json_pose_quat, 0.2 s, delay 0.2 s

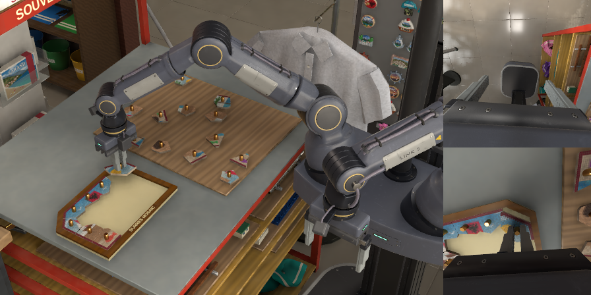R 380 -643 60, 0 0 -100, -100 4 0, 10. L 441 66 236, 0 0 -100, 0 -100 0, 110. Base. Camera 1308 476 1281, -60 -49 -63, -62 78 -1
{"right": {"position": [0.380, -0.643, 0.060], "rotation": [0.001, 0.692, -0.721, 0.001], "gripper": 0.010}, "left": {"position": [0.441, 0.066, 0.236], "rotation": [0.001, -1.000, 0.000, 0.001], "gripper": 0.110}, "base": [0.000, 0.000, 0.000]}

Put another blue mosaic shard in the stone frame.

{"right": {"position": [0.379, -0.642, 0.049], "gripper": 0.000}, "left": {"rotation": [0.000, -1.000, 0.000, 0.000]}}
